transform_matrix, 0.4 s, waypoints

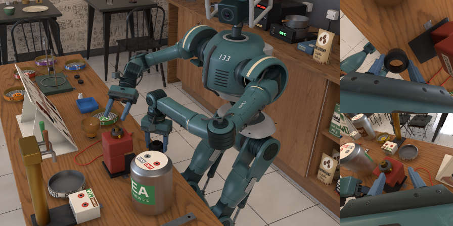R 523 -70 197, 61 53 -58, 65 -76 -1, 62. L 408 59 95, 0 -1 -100, 64 -77 0, 60. Base. Camera 961 1170 934, -42 -77 -49, -88 47 1
right matrix: 0.446 0.651 0.614 0.523 0.375 -0.759 0.532 -0.070 0.813 -0.007 -0.582 0.197; gripper: 0.062
left matrix: 0.769 0.639 0.000 0.408 0.639 -0.769 -0.006 0.059 -0.004 0.005 -1.000 0.095; gripper: 0.060
base: 0.000 0.000 0.000

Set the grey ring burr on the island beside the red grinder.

right matrix: 0.423 0.694 0.583 0.536 0.400 -0.720 0.567 -0.009 0.813 -0.007 -0.582 0.187; gripper: 0.061
left matrix: 0.879 0.476 0.001 0.406 0.476 -0.879 -0.008 0.059 -0.003 0.008 -1.000 0.027; gripper: 0.049
